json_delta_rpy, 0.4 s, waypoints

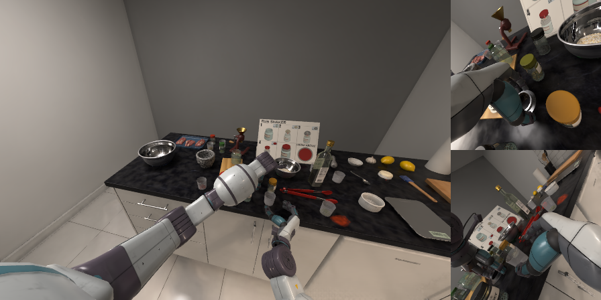R 664 -21 959, 83 53 -19, 54 -84 0, 73, tips 21 11 154, 30 104 155, 6 105 154. L 818 117 933, -2 0 -100, -81 -58 2, 62, tips 21 -15 153, 31 -96 155, 6 -98 155. Base. Camera 134 33 1556, 80 31 -51, 37 -93 0

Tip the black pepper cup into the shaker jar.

{"right": {"position": {"x": 35.9, "y": 21.9, "z": -6.8}, "thumb": {"thumb_x": 0.0, "thumb_y": 0.4, "thumb_z": 0.0}, "index": {"index_x": 0.0, "index_y": -0.1, "index_z": 0.0}, "middle": {"middle_x": 0.1, "middle_y": -0.5, "middle_z": 0.0}}, "left": {"position": {"x": 0.4, "y": -0.4, "z": -2.0}, "grip": 0.39, "thumb": {"thumb_x": 3.5, "thumb_y": -36.0, "thumb_z": -7.0}, "index": {"index_x": -0.7, "index_y": 21.8, "index_z": -4.1}, "middle": {"middle_x": -0.1, "middle_y": 13.8, "middle_z": -3.0}}}
